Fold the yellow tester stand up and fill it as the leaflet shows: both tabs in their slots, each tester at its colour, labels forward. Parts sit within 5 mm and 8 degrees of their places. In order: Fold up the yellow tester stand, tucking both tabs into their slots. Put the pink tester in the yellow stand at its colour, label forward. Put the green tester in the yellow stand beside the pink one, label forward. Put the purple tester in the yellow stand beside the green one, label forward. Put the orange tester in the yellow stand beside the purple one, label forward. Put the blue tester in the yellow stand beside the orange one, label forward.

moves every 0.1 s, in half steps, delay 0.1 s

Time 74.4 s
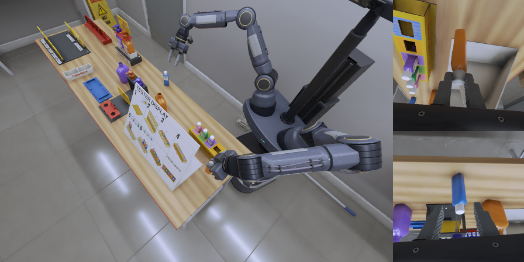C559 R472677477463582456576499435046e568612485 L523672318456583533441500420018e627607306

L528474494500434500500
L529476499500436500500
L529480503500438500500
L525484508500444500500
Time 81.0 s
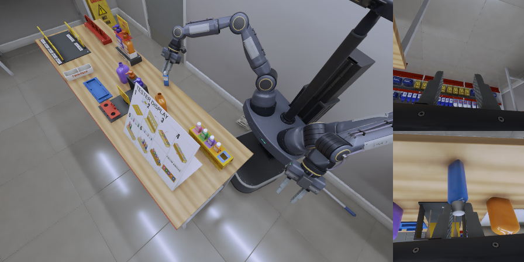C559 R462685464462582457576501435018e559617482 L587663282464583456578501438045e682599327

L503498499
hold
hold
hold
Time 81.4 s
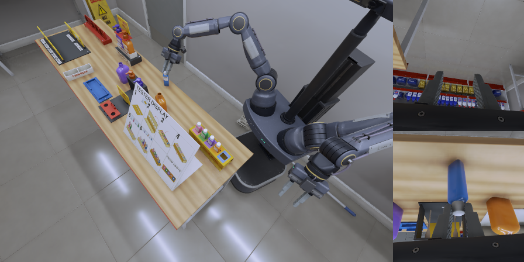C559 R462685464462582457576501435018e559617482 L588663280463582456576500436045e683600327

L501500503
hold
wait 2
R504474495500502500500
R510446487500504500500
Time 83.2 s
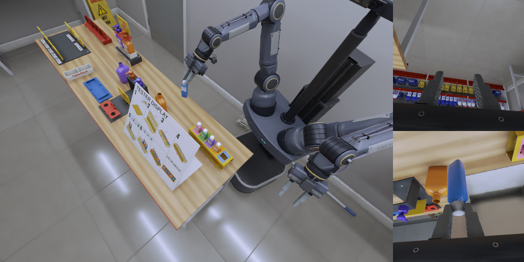C559 R494654411450582471551501414018e589595469 L588663280463582456577500436045e683600327

R570470388498520499500
R570472388500520500500
R570470386500520500500
R570470386498520499500
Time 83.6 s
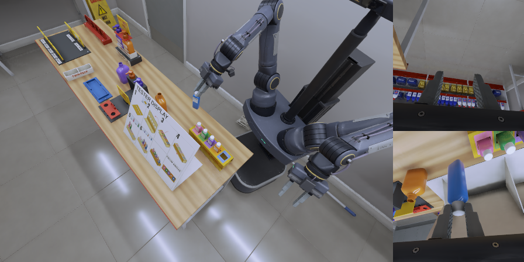C559 R511647384446582480536501407018e584595462 L588663280463582456577500436045e683600327

R570470388498520499500e453504429
R569472390498520499500
R570476388498520499500
R569486390500518500500
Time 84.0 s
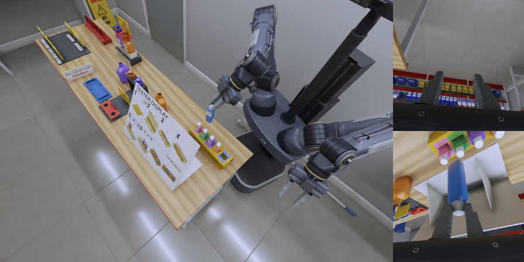C559 R525642361444582488522500403018e576596444 L588663280463582456577500436045e683600327

R567508394499518502500
R562532402499518502500
R549560423500516500500
R536582444498516499500
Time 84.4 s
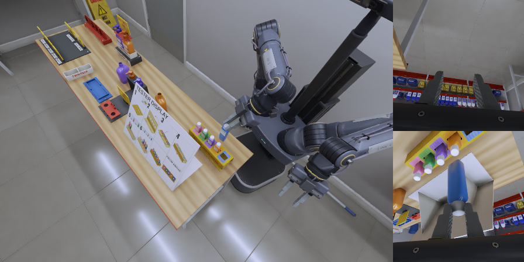C559 R537646342443582494511501401018e575598426 L588664280463582456577500436045e683600327

R522592468497514501500
R512590486500512500500e491522459
R506574496500510500500e488520471
R502552501
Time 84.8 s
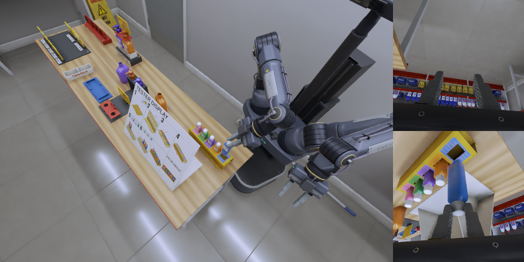C559 R541665335442582500501501400018e575603413 L588664280463582456577500436045e683600327

R503526503498502499500
hold
hold
hold
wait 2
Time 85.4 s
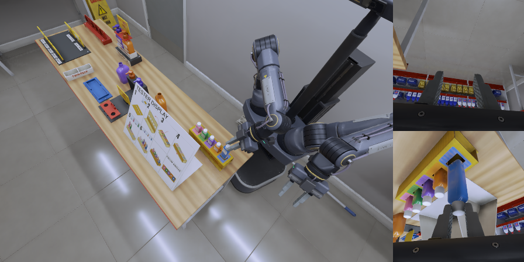C559 R541670335443582501499500400018e574605411 L588664280463582456577500436045e683600327

R498498504
hold
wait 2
R506500502501502503500
R507506503500502504500
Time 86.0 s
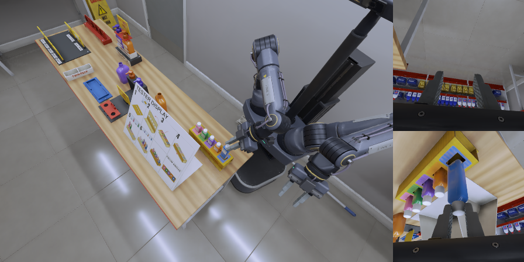C559 R541670335443582501499500400018e574605411 L588664280463582456577500436045e683600327

R506512502498500504500
R503516503
R501522503
R501530503
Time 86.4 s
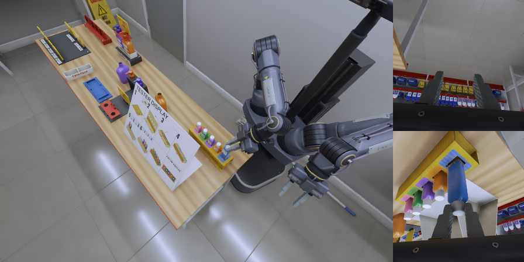C559 R542673335441581501498500400018e574605411 L588664280463582456577500436045e683600327

R501538503
R501538503
R501530503
R501524503
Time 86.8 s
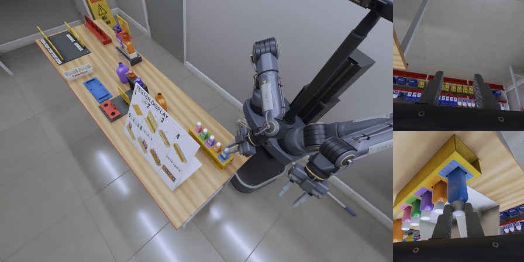C559 R542680335441581501498500400018e574606409 L588664280463582456577500436045e683600327

R501516503
hold
R501500503
hold
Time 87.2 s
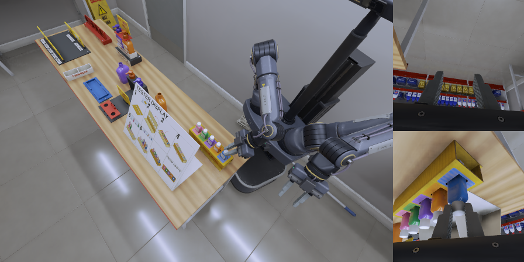C559 R542684335441581501499500400018e573607408 L588664280463582456577500436045e683600327

hold
R501498503500500500514
hold
hold
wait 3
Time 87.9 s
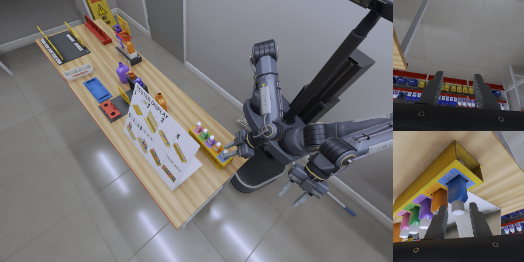C559 R542684335441581501499500400032e573607408 L588664280463582456577500436045e683600327

R504484506499500502514
R509456510
R516432524500500500500
R519420544e511468557
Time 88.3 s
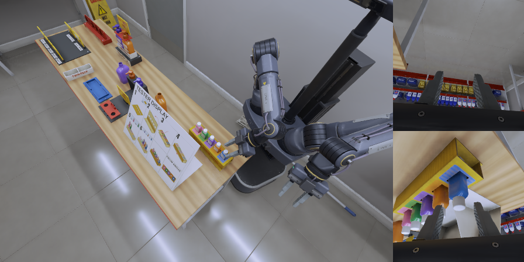C559 R542680336440580501499500400046e574605409 L588664280463582456577500436045e683600327

R521426565e512466572
R521436580
R526450590
R526462595
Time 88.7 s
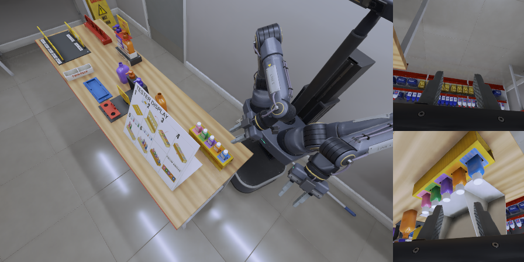C559 R547664350441580500499500400046e579597429 L588664280463582456577500436045e683600327

R526474599
R527480602
R527486598
R525490586
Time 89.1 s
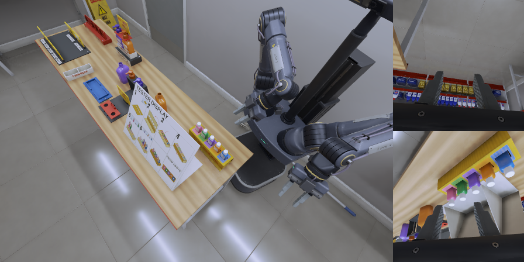C559 R551659368440580500499500400046e584593444 L588664280463582456577500436045e683600327

R519494560
R509498530
R503500508
hold
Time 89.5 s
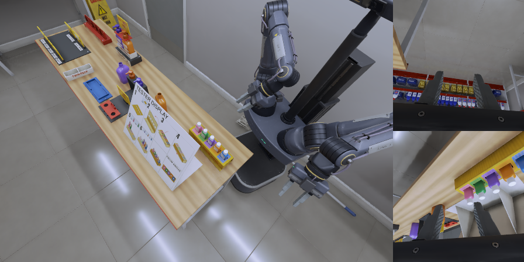C559 R555658381440580500499500400046e589592457 L588663280463582456577500436045e683600327

hold
hold
hold
hold
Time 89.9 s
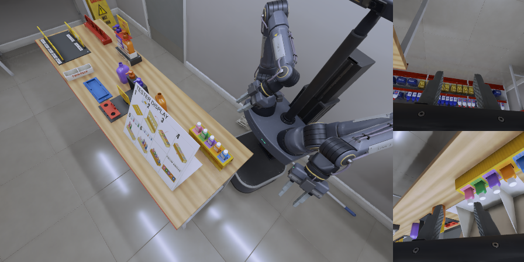C559 R555658381441581501498500400046e589592457 L588663280463582456577500436045e683600327

hold
hold
hold
hold
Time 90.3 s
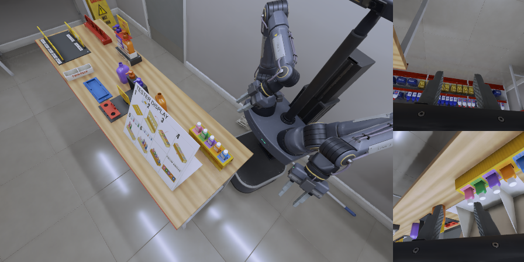C559 R555658381441581501498500400046e589592457 L588663280463582456577500436045e683600327

done
